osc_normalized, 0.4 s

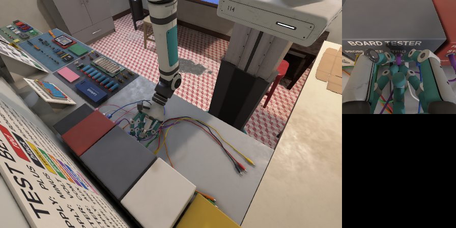R 612 -77 102, 80 10 -60, -41 -64 -65, 22, tips 0 -29 147, 27 -9 146, 3 6 146, 12 -17 93, -8 -2 147. Base. Camera 733 250 669, -40 -45 -80, -72 70 -3

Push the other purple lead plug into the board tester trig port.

[-0.047, -0.001, -0.013, 0.000, 0.000, 0.000, 0.74, 0.000, 0.000, 0.000, 0.000, 0.000, 0.000, 0.000, 0.000, 0.000, 0.000, 0.000, 0.000, -0.001, -0.006, -0.002, 0.002, 0.001, 0.001]
